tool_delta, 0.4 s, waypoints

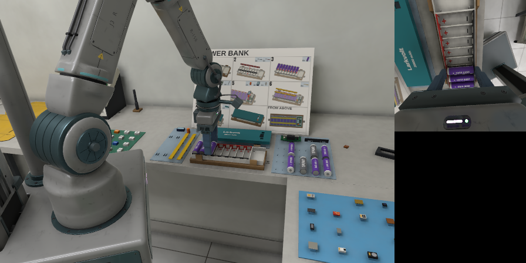R 7 457 798, 0 100 0, -29 0 -96, 69. Base. Camera 501, -4 46 89, 100 8 0

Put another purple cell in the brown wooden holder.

R528495478500501500500 B501500500
